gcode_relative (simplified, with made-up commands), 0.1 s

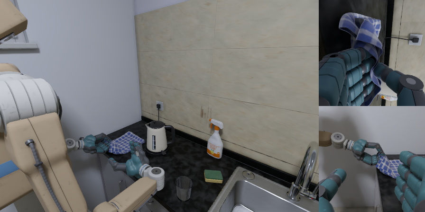R 393 -68 976, 17 98 -7, 98 -18 0, 109, tips 0 -69 181, 43 66 184, 14 66 184, -14 66 184, -43 66 184. L 505 247 886, 92 -14 -36, 36 -4 93, 0, tips 0 17 180, 43 -5 183, 14 -5 183, -14 -5 183, -43 -5 183. Camera -59 -652 1515, 76 55 -34, 58 -81 -3

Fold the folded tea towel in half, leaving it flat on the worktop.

T1 G91 G1 X0.0 Y0.0 Z0.0 A0.0 B0.0 C0.0 S110.1
T2 G91 G1 X-7.0 Y0.8 Z-7.1 A-0.1 B-0.6 C0.0 S0.0
